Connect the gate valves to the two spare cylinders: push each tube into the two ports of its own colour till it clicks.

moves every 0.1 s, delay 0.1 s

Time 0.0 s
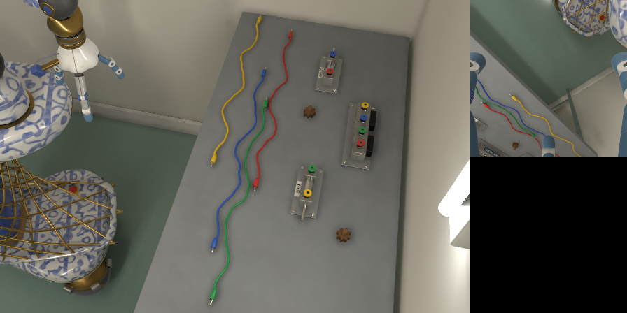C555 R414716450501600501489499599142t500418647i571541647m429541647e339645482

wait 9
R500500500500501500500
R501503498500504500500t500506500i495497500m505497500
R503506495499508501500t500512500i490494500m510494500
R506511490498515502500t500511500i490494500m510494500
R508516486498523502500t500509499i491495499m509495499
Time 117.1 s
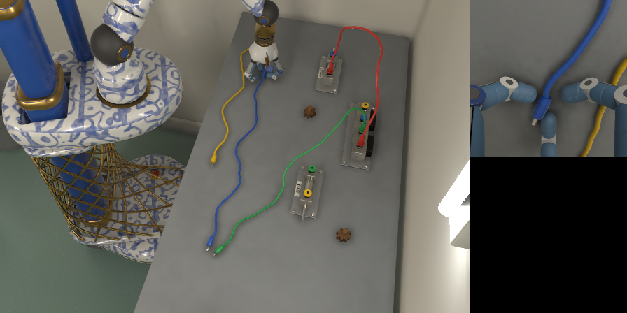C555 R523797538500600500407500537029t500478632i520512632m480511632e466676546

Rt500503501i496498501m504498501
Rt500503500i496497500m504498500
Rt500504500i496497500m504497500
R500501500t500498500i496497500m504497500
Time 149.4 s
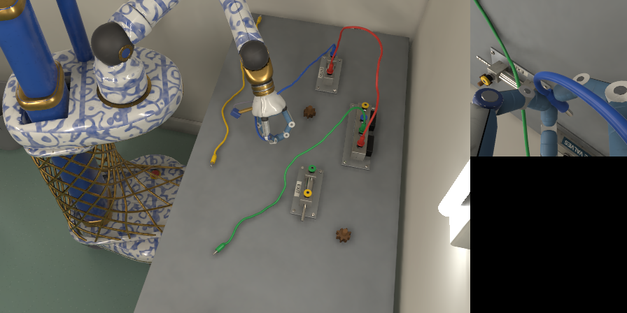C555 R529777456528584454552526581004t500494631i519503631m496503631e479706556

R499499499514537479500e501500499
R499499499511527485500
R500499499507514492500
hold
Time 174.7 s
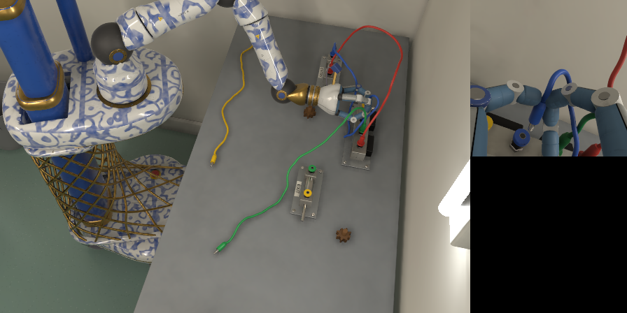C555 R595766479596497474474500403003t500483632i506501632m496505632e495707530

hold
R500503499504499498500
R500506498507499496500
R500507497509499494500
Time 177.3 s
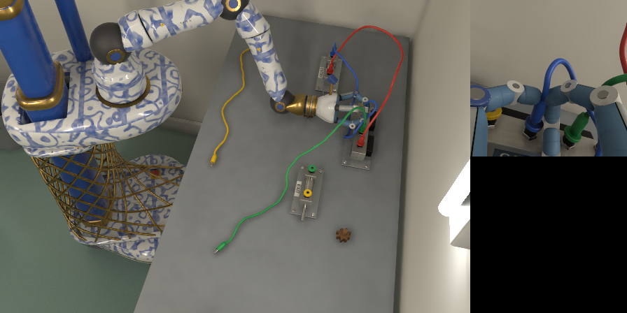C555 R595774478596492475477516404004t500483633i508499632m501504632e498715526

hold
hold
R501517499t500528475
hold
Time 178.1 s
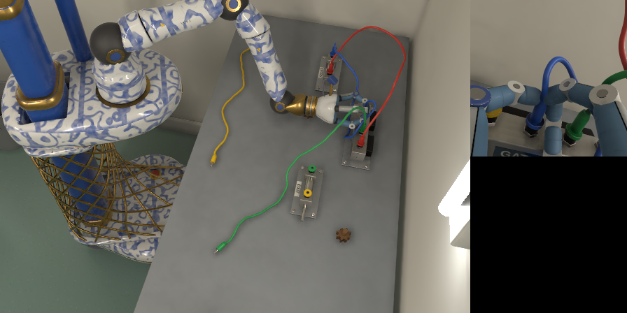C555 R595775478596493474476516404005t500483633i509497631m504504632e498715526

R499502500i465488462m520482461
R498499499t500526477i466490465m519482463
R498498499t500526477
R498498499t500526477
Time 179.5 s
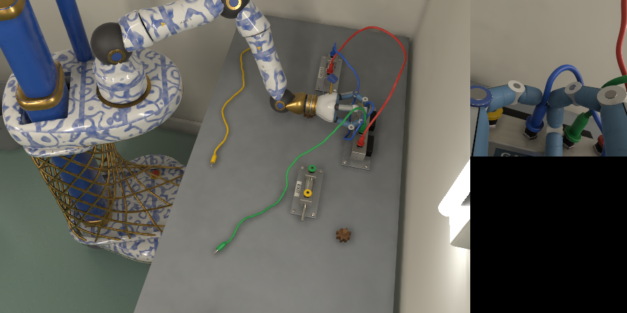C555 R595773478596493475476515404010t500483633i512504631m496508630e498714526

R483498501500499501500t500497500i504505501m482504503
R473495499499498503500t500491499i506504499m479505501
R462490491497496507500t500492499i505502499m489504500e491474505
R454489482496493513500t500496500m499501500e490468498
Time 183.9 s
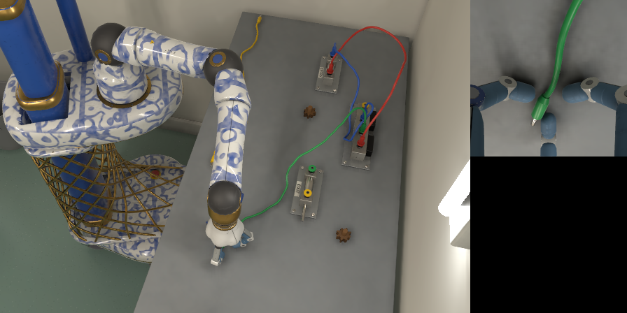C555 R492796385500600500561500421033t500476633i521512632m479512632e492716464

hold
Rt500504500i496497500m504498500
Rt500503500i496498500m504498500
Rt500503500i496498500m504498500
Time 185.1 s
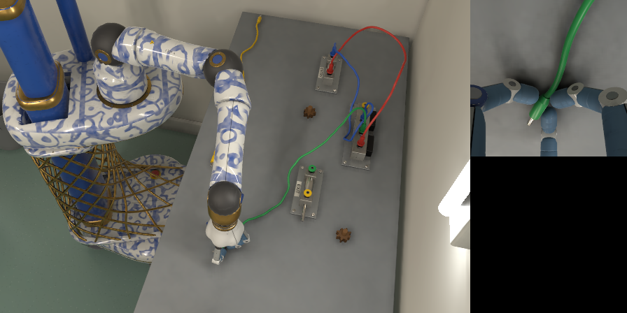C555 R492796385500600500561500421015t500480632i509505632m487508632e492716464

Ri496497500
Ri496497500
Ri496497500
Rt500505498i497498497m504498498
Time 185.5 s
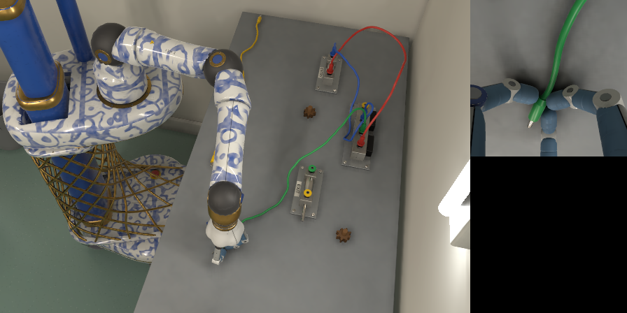C555 R492796385500600500561500421012t500479632i504503632m486508632e492716464

Rt500511495i491494491m511493493
Rt500516492i486491485m517490487
hold
Rt500510495i490492491m510494493
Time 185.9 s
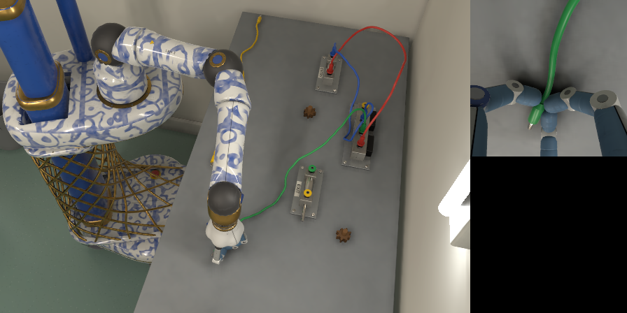C555 R492797385500600500561500421004t500483631i501502630m491506630e492716464

Ri489492491m510493493
hold
Rt500510495i489492490
hold
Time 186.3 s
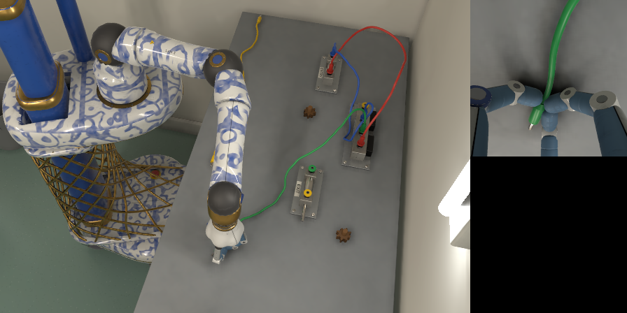C555 R492797385500600500561500421004t500484632i501503631m491506630e492716464

Rt500506496i496496494m505496495
Rt500498499i509503499m496501499
Rt500492501i519509501m489505502
Rt500491502i521509502m488505503
Rt500492502i516508502m490505503
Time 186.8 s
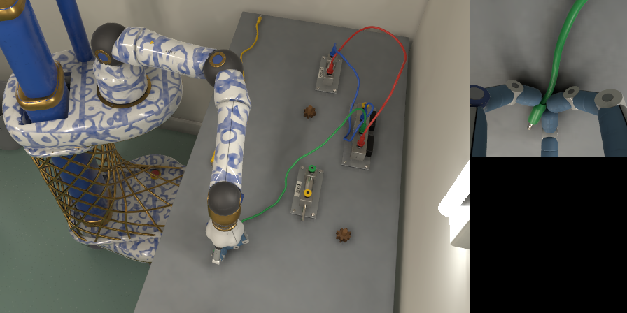C555 R492797385500600500561500421012t500481631i508505630m488508630e492716464

Rt500494501i507504501m495502501
Rm497502501
Ri500500501
hold
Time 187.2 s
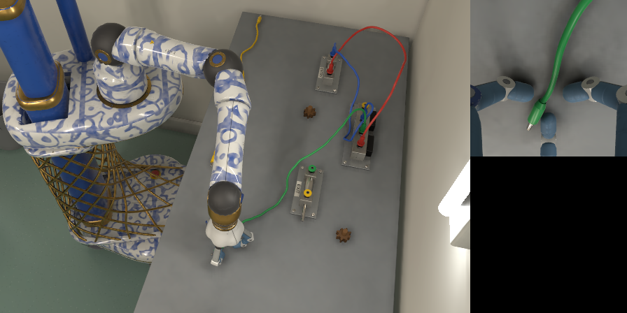C555 R492796385500600500561500421034t500474632i522513632m479512632e492716464

Rt500500501
hold
Rt500501500i499500500m500500501
R499501500t500504498i496498498m504497498
R496501497500502500500t500507497i492496496m508495496
R494501494500504500500t500509496i489494494m511494494
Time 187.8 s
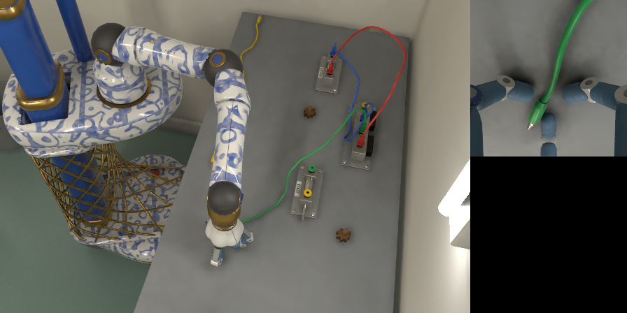C555 R492796385500600500561500420031t500475632i520512632m480511632e492716464

R495500495t500512494i486491490m515492490
Rt500512494i486492490m514492490
Rt500510496i490494494m511493493
Rt500509497i493495497
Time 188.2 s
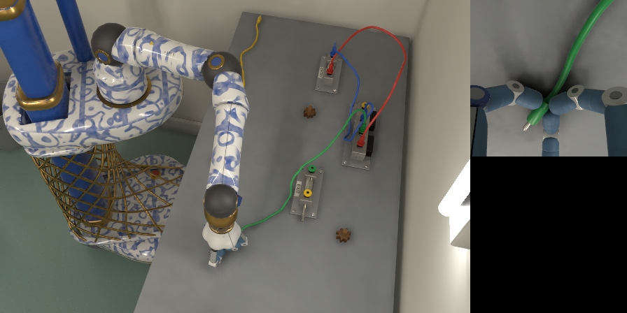C555 R490797384500600500558500418007t500485628i507504624m493508626e491717463

Rt500506499i497498501m504494499
Rt500504500i499499502m501495501
Rt500505500
Rt500507498i497498499m503494498
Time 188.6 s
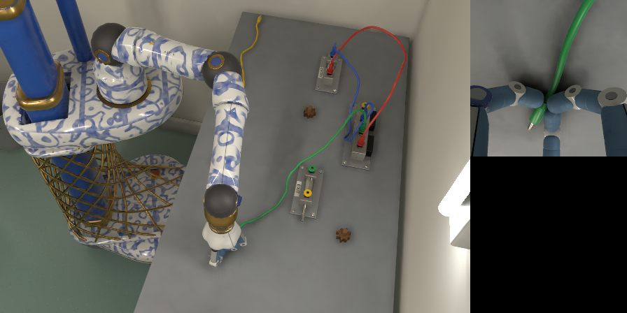C555 R490796384500600500558500418005t500485630i506504627m494508628e491717463

Rt500509496i495497497m505492496
Rt500510495i493495495m508491494
Rt500512493i491494493m510490492
Rt500513492i490493492m511490490
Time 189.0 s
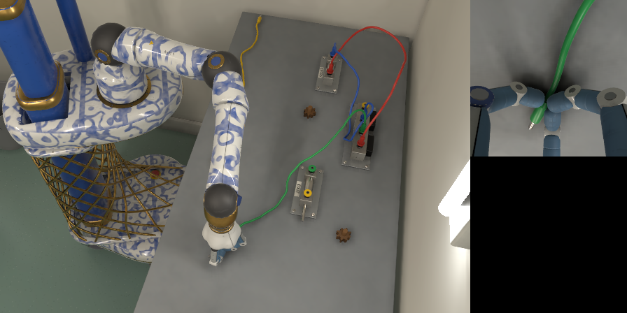C555 R490796384500600500558500418005t500486631i506504628m494508629e491716463

Rt500510494i492495494m508492493
Rt500501498i502501500m498498499
Rt500491502i512506504m488504503
Rt500489502i515508504m485506503
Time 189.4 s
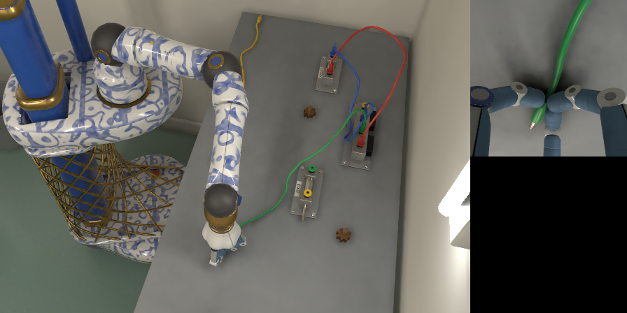C555 R490796384500600500558500418005t500486631i506504628m494509629e491716463

Rt500488503i516509505m485505504
Rt500493501i508505502m491502502
Rt500495501i503502501m496499501
Rt500497500
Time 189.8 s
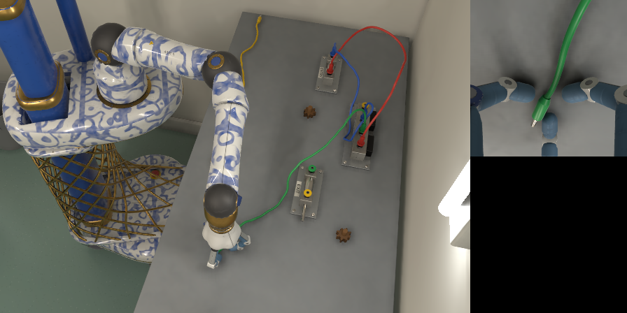C555 R490796384500600500558500419033t500475633i521512632m479513632e491717463

hold
Rt500499500
Rt500502500
Ri501501501
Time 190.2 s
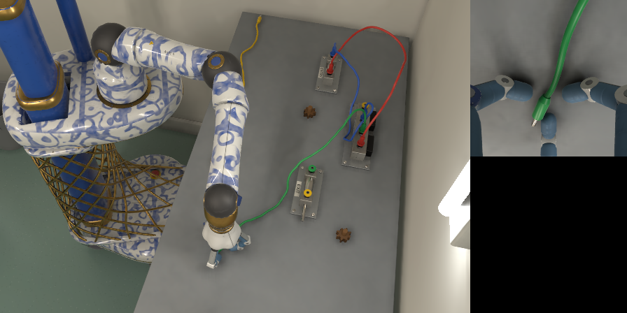C555 R490796384500600500558500419035t500473633i521512632m479512632e491717463

hold
R500501499t500501500
R499501498i501500501
R498501497t500505500i496498500m504498500
hold
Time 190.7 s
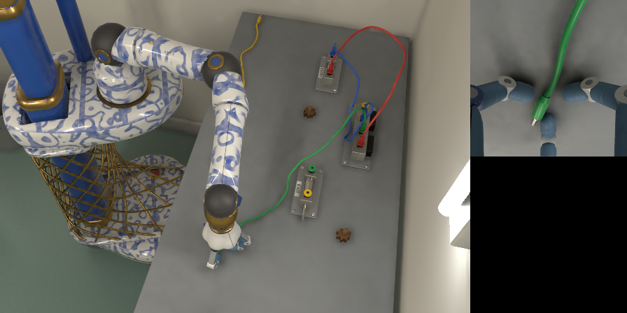C555 R490796383500600500558500419033t500475633i521512632m479512632e491717462

Ri496498500m504498500
Rt500503500i496498500m504498500
Rt500503500i496498500m504498500
Rt500503500m504498500
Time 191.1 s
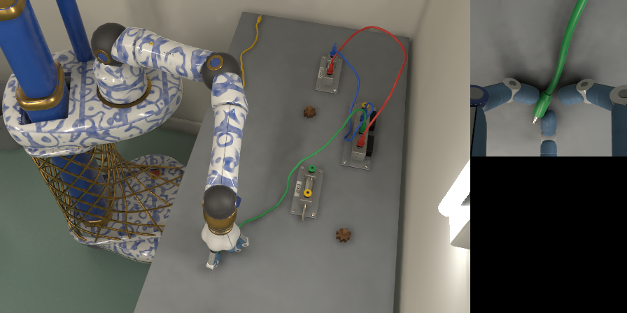C555 R490796383500600500558500418023t500480632i517510632m483510632e490717462

Rt500498500i496498500m499500500
Ri496498500
hold
Ri497498501
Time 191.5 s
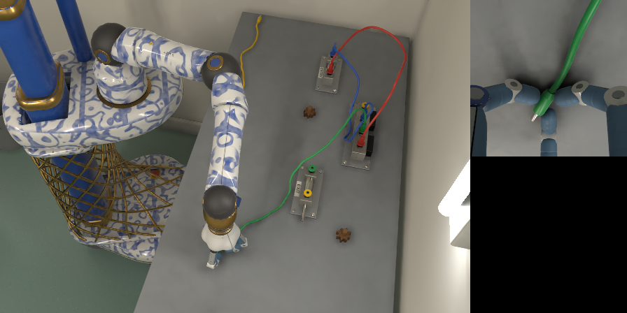C555 R490796383500600500558500418019t500480632i512507632m485509632e490717462

Ri497498501
Ri497498501
Ri496497500
Rt500504498i497498497m504498498
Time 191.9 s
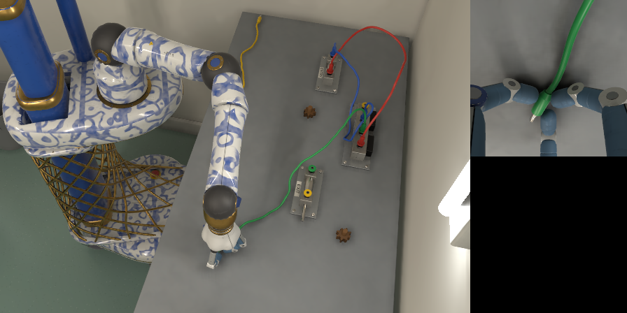C555 R490796383500600500558500419017t500479632i509506632m484509632e490717462

Rt500510495i491494492m511494493
Rt500515491i486491486m517490487
Rt500510495i491493492m510494493
Rt500510495i492491494m506496497
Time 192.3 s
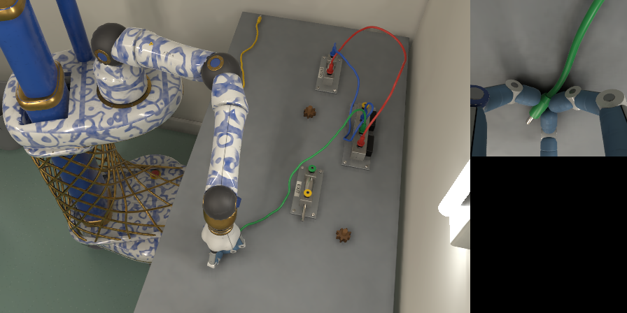C555 R490797383500600500558500418008t500482631i504506629m491506628e490717462

Ri493491494m507495496
hold
hold
R500499500
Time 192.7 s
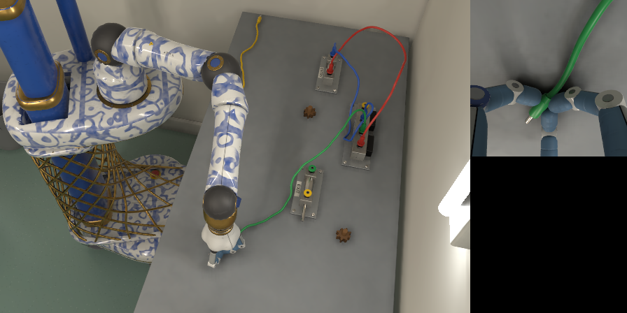C555 R490797383500600500558500418007t500483632i504506630m491506629e490717462

R500495500
R501489501
R502482503500501498500
R504476505501502496500i494490493m507495494
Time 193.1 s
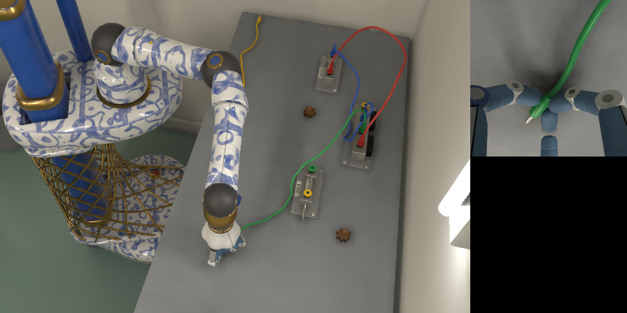C555 R490794383500600500558500418007t500483632i504506630m491506629e490716462

R510472511502503490500
R516473518502505485500
R523477526503508479500t500511494i493489493m508495493
R528481532504510473500t500512493i492488491m510494491
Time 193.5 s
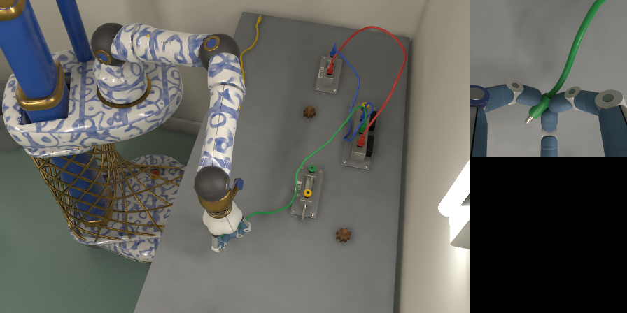C555 R496782389517598501552492415007t500483632i504505630m491506629e490706466

R532483536505511470500t500513491i490487489m511493490
R533484538505511469500t500514491e492469519
R533486537505511469500i489486489e492475517
R534486537505511468500i490486489e492478515
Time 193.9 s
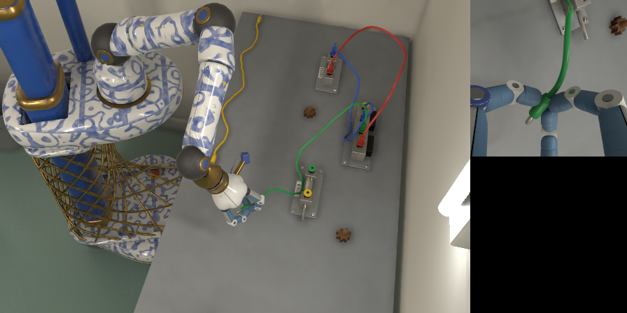C555 R510775403558582500531478407007t500483631i504505630m492506629e487691475

R534486538505511468500e493482513
R535486538505511468500e496488511
R535487538505511468500t500515491i485488485m513492489e500495510
R535487538505511468500e505502510
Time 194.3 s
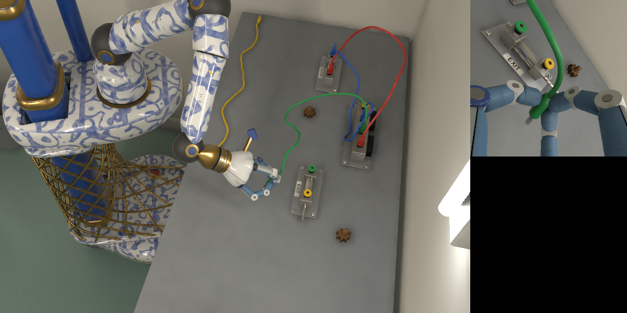C555 R526768419588548492504476403007t500483631i504505631m492506629e485684481

R535488535505511470500e508508510
R535490531504510473500e511514509
R534496524503508477500e513519507
R532503516502506483500e514522504
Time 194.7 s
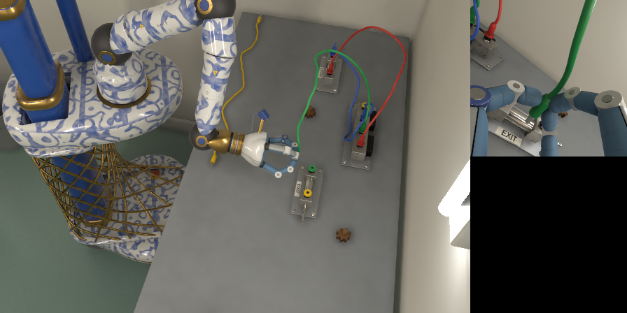C555 R541762432597510479481485403006t500484632i504506630m492506630e488686486

R527508508502504489500
R520510502501502494500
R512509499
R506507499t500512493i489490490m509493492
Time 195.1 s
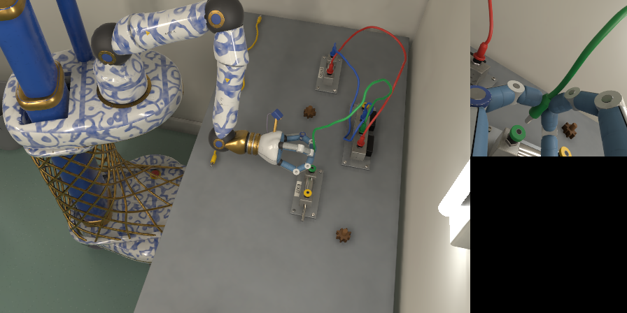C555 R551766435597497475474490404006t500484632i504506630m492506630e492694486

R502504500t500511494i490490491m509494493
hold
hold
hold
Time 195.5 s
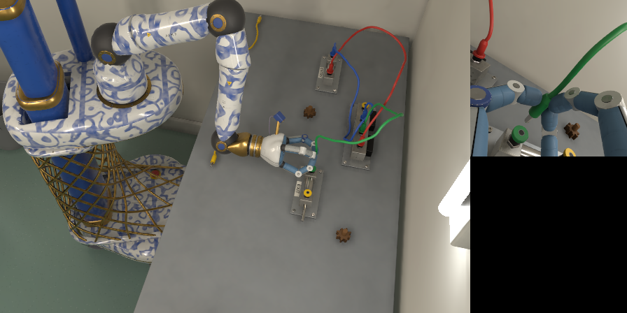C555 R552767435597497475474489404007t500483632i503506631m491506630e493696486

hold
hold
hold
hold
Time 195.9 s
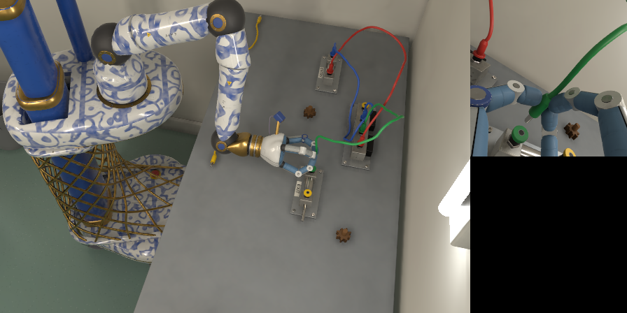C555 R552767435597497475475489404007t500483632i503506631m491506630e493696486

hold
hold
hold
hold
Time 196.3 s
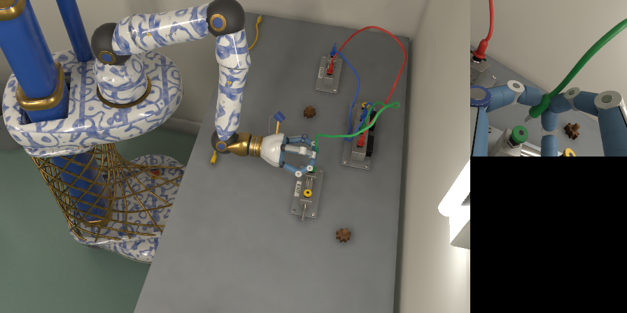C555 R552767435597497475475489404007t500483632i503506631m491506630e493696486

hold
hold
hold
hold
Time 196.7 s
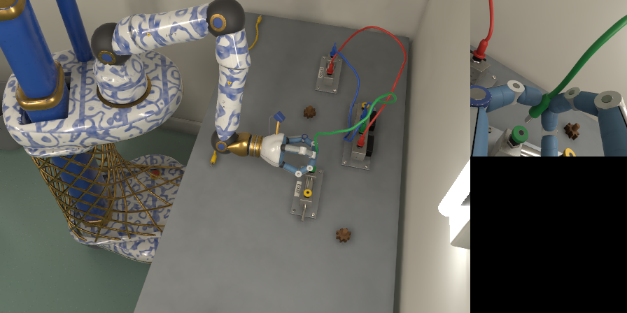C555 R552767435597497475475489404007t500483632i503506631m491506630e493696486

hold
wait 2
R500500499
R500504498499500500500
R500507497498500500500
